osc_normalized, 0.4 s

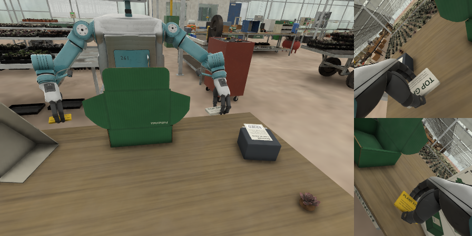R 500 -314 908, 2 0 -100, 97 26 2, 45, tips 15 15 124, 21 75 126, 4 76 126. L 573 361 916, 1 1 -100, -100 -8 -1, 50, tips 15 -10 124, 21 -74 126, 4 -75 126. Base. Camera 1249 -22 1287, -84 23 -49, 24 97 3

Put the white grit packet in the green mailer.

[0.082, 0.257, 0.143, -0.004, 0.012, 0.413, 0.37, 0.000, 0.000, 0.000, 0.000, 0.000, 0.000, 0.000, 0.000, 0.000, -0.035, -0.568, 0.117, -0.005, 0.006, -0.432, 0.26, 0.000, 0.000, 0.000, 0.000, 0.000, 0.000, 0.000, 0.000, 0.000, 0.000, 0.000, 0.000]
